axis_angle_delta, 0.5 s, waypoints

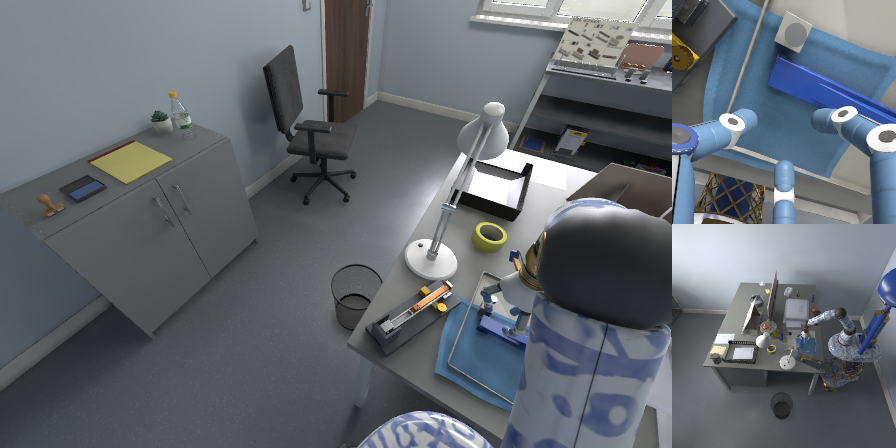R 487 19 126, -2 -2 -100, -14 -99 2, 49, tips 0 -32 147, 28 16 146, -28 16 146. Base. Head 31 46. Camera 9 193 764, 59 36 -72, 52 -85 0

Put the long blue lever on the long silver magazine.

position: 0.3 -3.6 0.0; rotation: -0.02 -0.02 -1.00 32.9; gripper: 4.9; thumb: 0.0 0.0 0.0; index: 0.0 0.0 0.0; middle: 0.0 0.0 0.0
base: 0.0 0.0 0.0
